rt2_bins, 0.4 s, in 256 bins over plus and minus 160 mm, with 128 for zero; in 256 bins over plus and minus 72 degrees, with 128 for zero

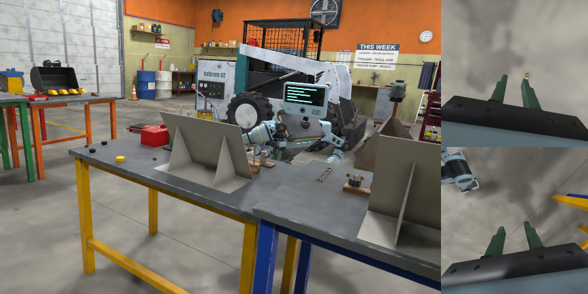R 377 -357 697, 0 -1 -100, 99 -14 1, 40. L 207 401 181, 25 2 -97, -95 -18 -25, 30. Base. Camera 1778 -1604 1269, -83 49 -27, 49 87 6

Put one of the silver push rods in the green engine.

0 128 128 128 128 128 128 162 118 139 90 158 143 138 185 128 128 128
